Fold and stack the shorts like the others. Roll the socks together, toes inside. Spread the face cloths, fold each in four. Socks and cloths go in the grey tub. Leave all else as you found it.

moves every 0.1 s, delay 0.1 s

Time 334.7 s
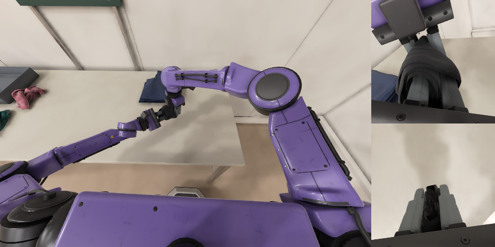C557 R494633353500600500559500419020e555551302 L487626348580517558544550425017e381599262 E503557

R508501505
R507501505500500500497
R506501504
R505501503500500500497
hold
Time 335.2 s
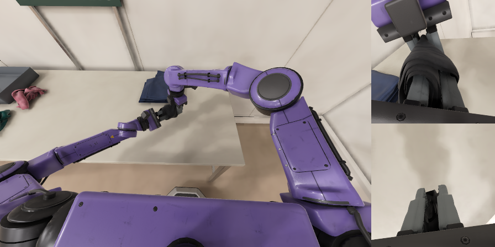C557 R496634355500600500559500419017e557552303 L487626348580517558544550425017e381599263 E503557

hold
hold
hold
L498500500500500500507
hold
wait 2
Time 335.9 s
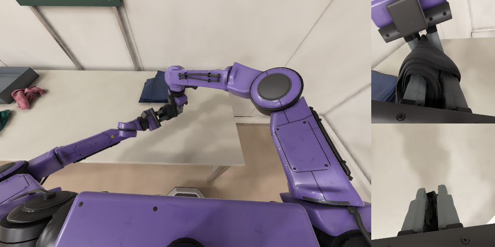C557 R496634355500600500559500419017e557552303 L487626348580517558544550425022e381599263 E503557

hold
L499500499
hold
hold
hold
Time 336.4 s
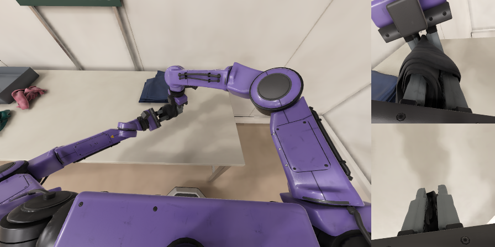C557 R496634355500600500559500419017e557552303 L487626348580517558544550425022e381599263 E503557

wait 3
L498500499500500501490
L498500499500500501490
R501499501
hold
L500500500
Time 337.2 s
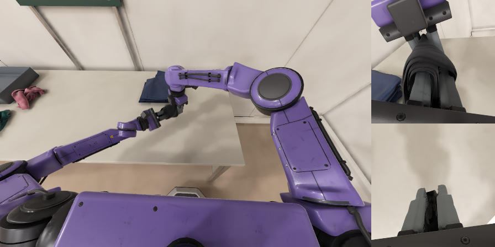C557 R496634355500600500559500419017e557552303 L487626348580517558543550425013e381598263 E503557

hold
L500500500500500500503
hold
L500500499500500500497
hold
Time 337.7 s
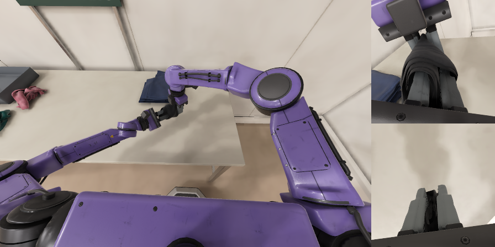C557 R496634355500600500559500419017e557552303 L487626348580517558543550425015e381598263 E503557

hold
hold
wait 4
R500500500500500500494
hold
hold
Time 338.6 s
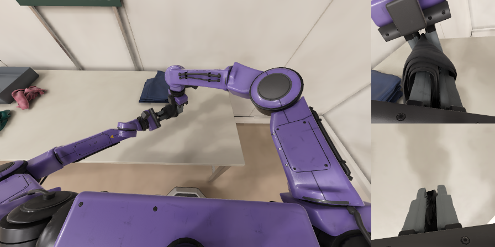C557 R496634355500600500559500419015e557552303 L487626348580517558543550425013e381598263 E503557

hold
R501500500500500500495
R502500501500500500504
R503500502
R505500503
R506501504 L499500500
R507501504
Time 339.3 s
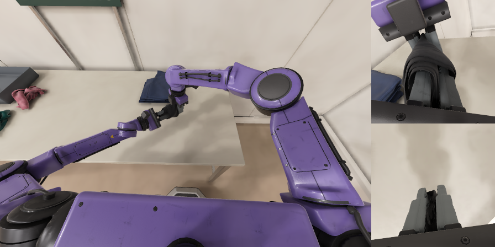C557 R498634356500600500559500419015e557552303 L487626348580517558543550425013e381598263 E503557

R507501505
R507501505
R506501504
R505500503
R504500502
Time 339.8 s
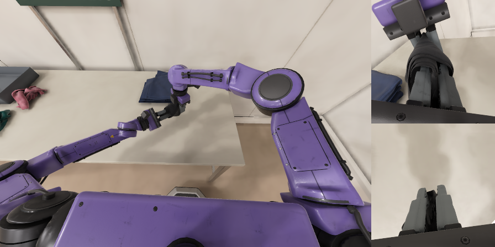C557 R500634357500600500559500419015e558552303 L487626348580517558543550425013e381598263 E503557

hold
hold
hold
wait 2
L499500499500500500506
hold
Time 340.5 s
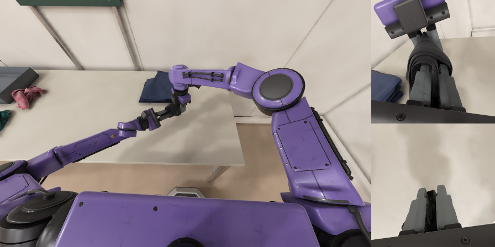C557 R500635357500600500559500419015e558553303 L487626348580517558543550425015e381598263 E503557

hold
hold
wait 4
R501500501
R503500502
R505501504
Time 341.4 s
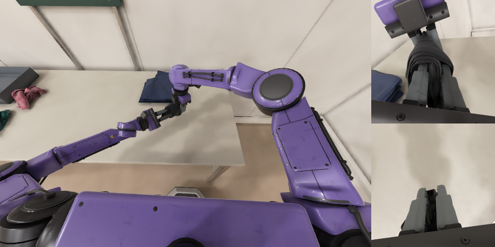C557 R500635358500600500559500419015e559553303 L487626348580517558543550425019e381598263 E503557

R507501505
R508501506
R509501506
R509501506
R510502506
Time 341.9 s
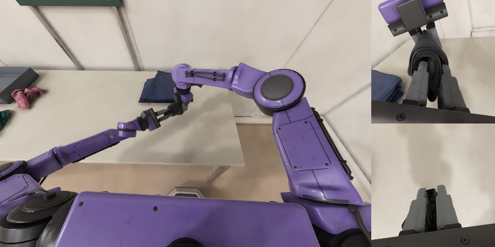C557 R504635360500600500559500419015e560553304 L487626348580517558543550425019e381598263 E503557

R510502507
R511502507
R511502508
R511502508
R510502508
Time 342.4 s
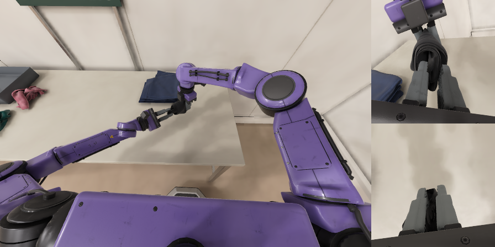C557 R508636363500600500559500419015e562555304 L487626348580517558543550425019e381598263 E503557

R510501507
R509501506
R509501506
R508501505
R507501505
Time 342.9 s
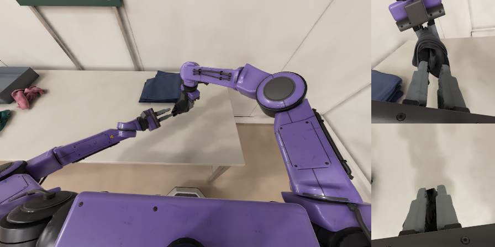C557 R512637366500600500559500419015e563556305 L487626348580517558543550425019e381598263 E503557

R505501504
R504501503
hold
hold
hold
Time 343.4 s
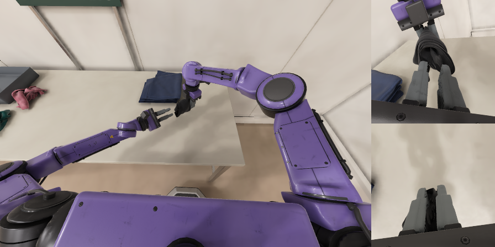C557 R513637367500600500559500419015e563556305 L487626348580517558543550425019e381598263 E503557

hold
hold
hold
hold
hold
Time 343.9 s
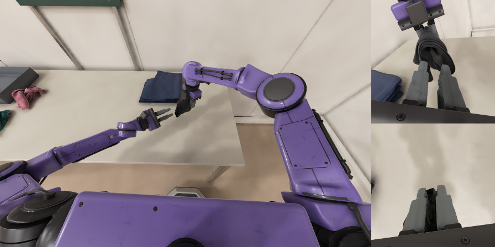C557 R513637367500600500559500419015e563556305 L487626348580517558543550425019e381598263 E503557

hold
hold
E503499
E519492
E549479
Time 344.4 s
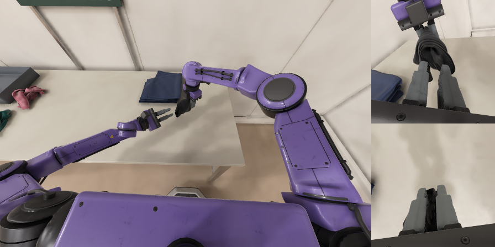C556 R515637367500600500557500418015e565557304 L488626348581517557542550424019e381598264 E504557

E584463
E615449
E634440
E637439
E624445
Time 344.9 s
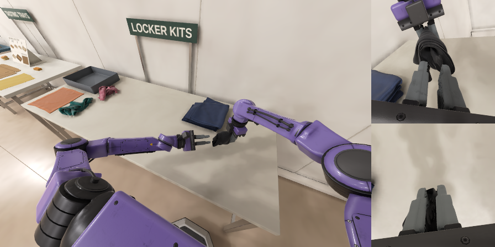C543 R584642339500600500507500400015e593561260 L551631337598517507497550414019e416603321 E535543

E595458
E558474
hold
hold
hold
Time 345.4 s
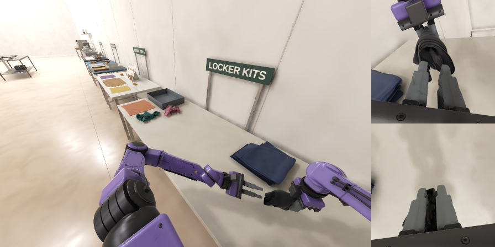C534 R616645307500600500474500404015e599565228 L584635315595517474469550419019e451606344 E554534

hold
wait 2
R502498496500505500500e504500496
R503497493500509500500
R505496489500513501500
R506495487500514501500
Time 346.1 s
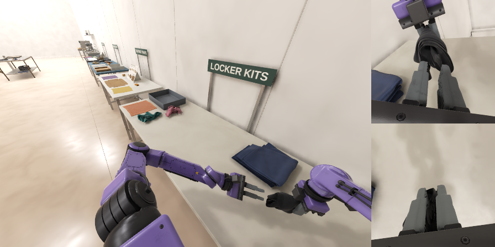C534 R617645305500600500466500406015e600564226 L584635315595517474469550419019e452606344 E554534

R507494485500515500500
R508493483500515500500
R508492482500515500500
R510491480500515500500
R510491479500515500500
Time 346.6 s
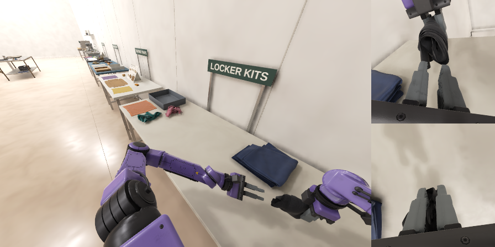C534 R620642298500600500447501415015e603558221 L584635315595517474469550419019e452606344 E554534

R511491477500515500500
R511491476500515501500
R512490476500515501500
R512489475499515500500
R512490475499515500500
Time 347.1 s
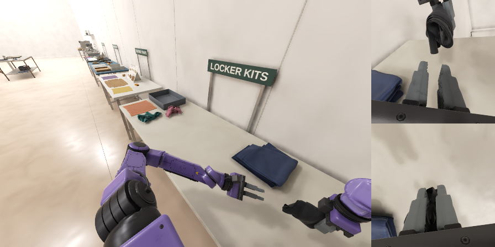C534 R625638288500600501430501428015e605552213 L584635315595517474469550419019e452606344 E554534

R512490474499514500500e505488478
R513489474500514500500
R513489474500514500500
R512489474500515500500
R512490474500515501500
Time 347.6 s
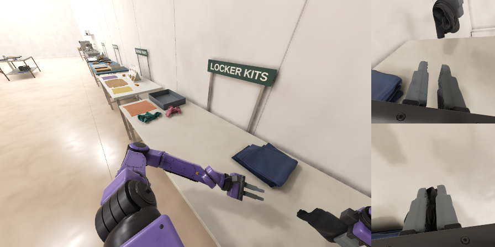C534 R630634278500600501417501444015e607547204 L584635315595517474469550419019e452607344 E554534

R511490475500515501500
R512490475499515500500
R511490476499515500500
R511490477499515500500
R510491478500515500500
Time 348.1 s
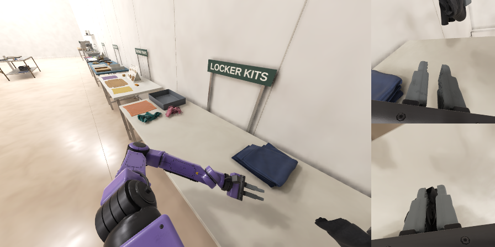C534 R635630268500600500407500463015e606542196 L584635315595517474469550419019e452607344 E554534

R510492479500514500500
R510492480500514500500e499495484
R509493482500514500500
R508493484500515500500
R507494486500515500504
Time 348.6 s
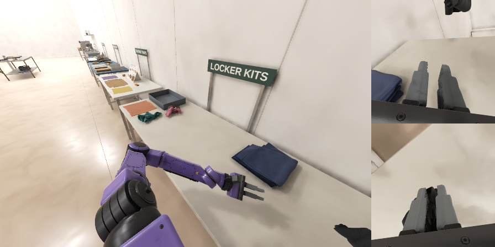C534 R639627260500600501402500483015e606539190 L584635315595517474469550419019e452606344 E554534

R505495488500515500500
R504496490500515501500
R504497492500514500500
R503498495500510500500
hold
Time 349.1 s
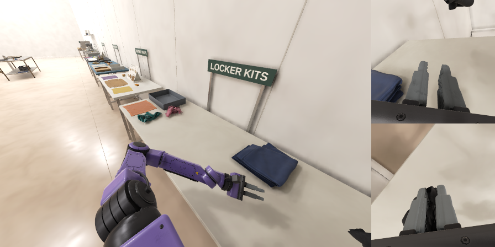C534 R641625256500600501400500502014e604537188 L584635315595517474469550419019e452606344 E554534

hold
hold
hold
hold
hold
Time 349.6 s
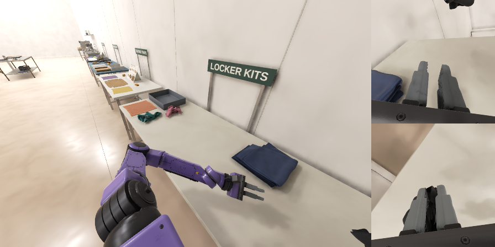C534 R641625256500600501400500504014e604537188 L584635315595517474469550419019e452607344 E554534

hold
L501500500498499501500
L502500501496498502500
L503499503492497504500
L503499505489495506500
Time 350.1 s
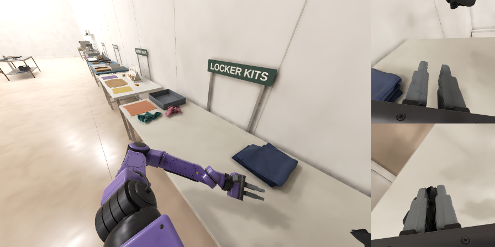C534 R641625256500600501400500504014e604537188 L585635315595518475469546417019e452607344 E554534

L504499507484493509500
L504500508480491511500
L505500509476488513500
L504502510472486515500e506492504
L504502511468484516500e507490505
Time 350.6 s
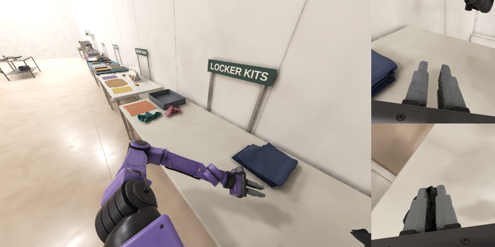C534 R641625256500600501400500504014e604537188 L587635318595526481477516404019e454605346 E554534

L503503512465481518500e508486507
L501504513463479519500e508486507
L498504512461476521500e508485507
L495505512459474521500e507484506
L492506511458471522500e507483506
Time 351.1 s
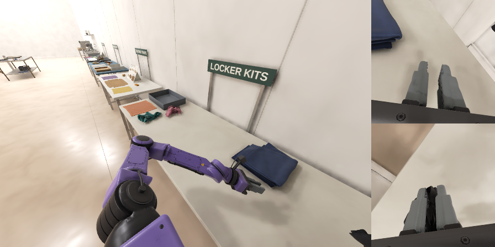C534 R641625256500600500400500504014e604537188 L587636324589544491509461408019e457599348 E554534

L488506511458468523500e506481506
L484506510458465524500e507482505
L480506508459462524500e506480505
L476506507460460524500e506480504
L473505506463458524500e505480504
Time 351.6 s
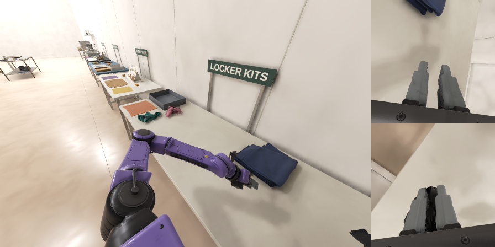C534 R641625256500600501400500504014e604537188 L580639327574567498562431462019e459591350 E554534

L469503505465457524500e504479503
L466501503468456524500e504480502
L464498502471455523500e502478502
L463496501475455522500e501479502
Re500501499 L462495501479456522500e500481501
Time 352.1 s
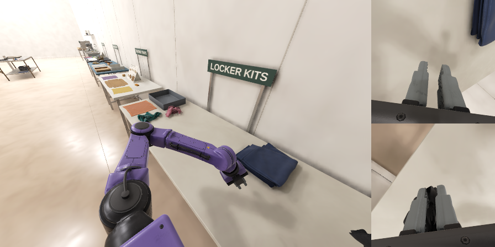C534 R641625256500600500400500504014e604537188 L567639329548587501581455537019e460583351 E554534

L462493500482458521500e500482499
L463491500485459520500e498484500
L464490499488461518500e498485499
L466489499490464517500e497486499
L468489499492467516500e499486498
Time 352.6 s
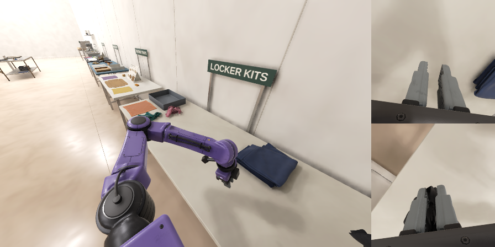C534 R641626256500600501400500504014e604537188 L551637329523597501552487584019e458577351 E554534

L472489499494470514500e500486498
L475489499496473513500
L478490499498477511500
L481491499499481509500
L485493499499485507500
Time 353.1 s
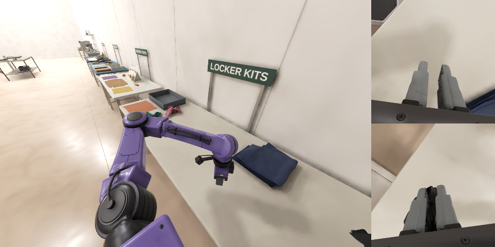C534 R641625256500600501400500504014e604537188 L540631328504600500516499599019e457572350 E554534

L489495500499489506500
L493496500499492504500
hold
hold
hold
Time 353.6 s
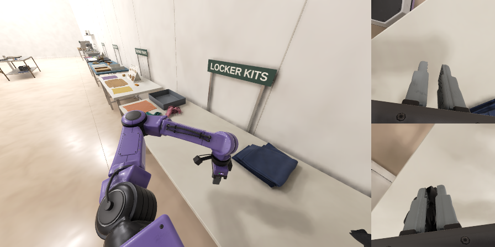C534 R641625256500600501400500504014e604537188 L538630328500600500507500600019e457571350 E554534

hold
B500500502
B501500507
B502500515
B502500523
R499499502 L499501501 B503500530
B503500536
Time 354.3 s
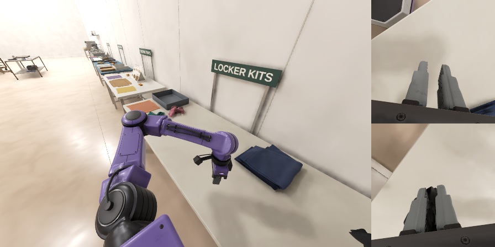C534 R641625256500600501400500504014e604537188 L538630328500600500507500600019e457571350 E554534

R499499501 L498500500 B504500542
R500500501 B505500549
B506500555
B506500561
B506500566
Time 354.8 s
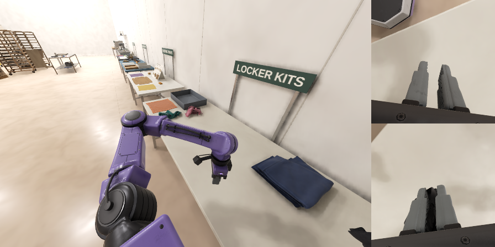C534 R641625256500600501400500504014e605537191 L537630328500600500507500600019e454571349 E554534

B507500571
B508501575
L499500500 B508501579
R500500501 B508501582
B508501584
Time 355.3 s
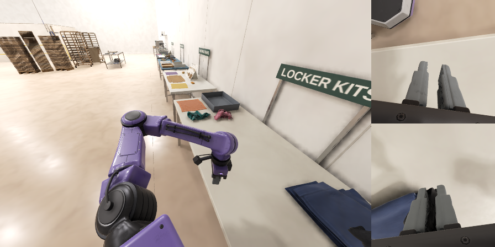C534 R641625256500600500400500504014e605537191 L537630328500600500507500600019e453571349 E554534

B509501587
B509501589
B509501590
B509501591
B509501591
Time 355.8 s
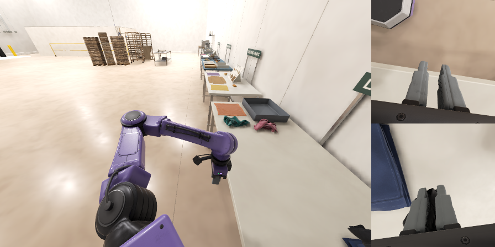C534 R641625256500600500400500504014e605537192 L537630328500600500507500600019e452571349 E554534

R499499500500499500504 B509501590
B509501588
B508501587
R500500500500500500500 B508501584
B508501581
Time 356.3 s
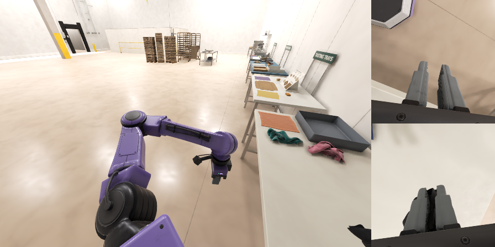C534 R641625256500600500400500503013e604537188 L537630328500600499507501600019e456571350 E554534

B508501578
B507501574
B507501569
B506501564
B506501559
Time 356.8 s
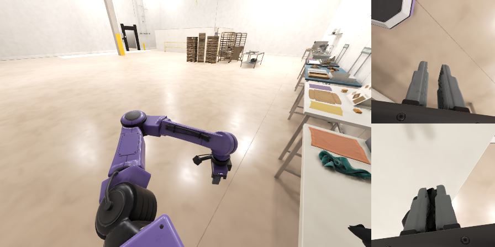C534 R641625256500600500400500504013e605537191 L537630328500600499507501600019e454571349 E554534

B505501553
R500499498 B505501547
B504501541
B503501534
R500500499 L501500499 B502501527
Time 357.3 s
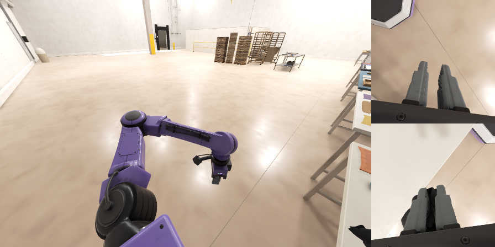C534 R641625256500600500400500504013e605537189 L537630328500600499507501600019e455571349 E554534

B502500520
R500500499 B501500514
R501500498
L501499500 B501500502
B502500500
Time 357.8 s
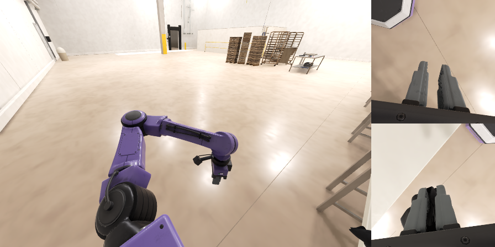C534 R641625256500600500400500504013e604537188 L538630328500600499507501600019e457571350 E554534

R500500500 B504500500
B505500499
B507500499
B508500499
L500500499 B509500499
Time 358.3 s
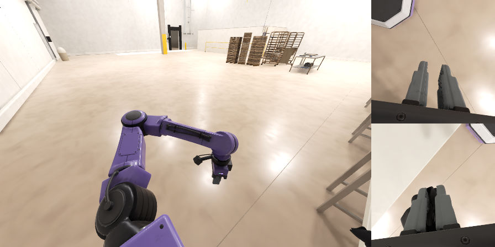C534 R641625256500600500400500504013e605537188 L538630328500600500507500600019e457571350 E554534

B510500499
B511500499
B511500499
B511500499
B511500500
